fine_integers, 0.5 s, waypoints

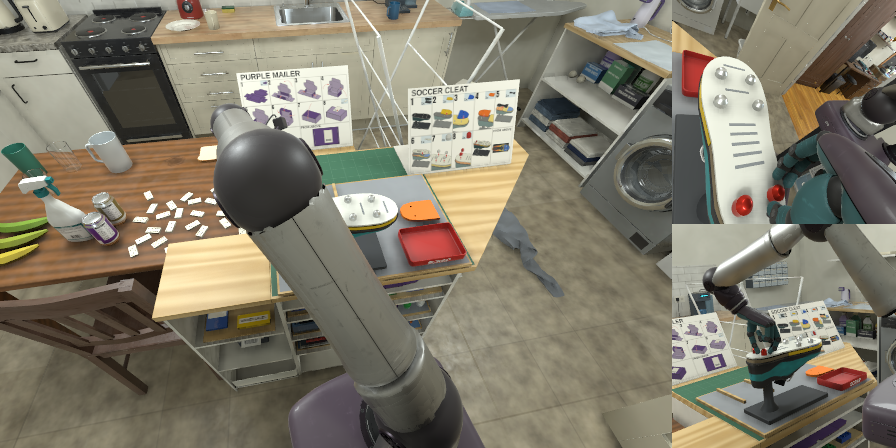R 493 71 232, 0 0 -100, -78 -63 0, 21, tips 15 29 125, 24 65 126, 6 65 125, -10 40 66, -21 39 59. Base. Camera 17 130 754, 62 -21 -76, -31 -95 0
49309,7051,23231,28318,-13495,-5,2132,1461,2873,12459,2416,6526,12569,645,6483,12520,-971,4007,6587,-2102,3925,5921,0,0,0

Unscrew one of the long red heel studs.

49409,7189,23034,28331,-13568,-92,959,1461,3473,12459,2321,5846,12577,645,5983,12520,-974,4076,6580,-2166,3934,5880,-2,-14,0
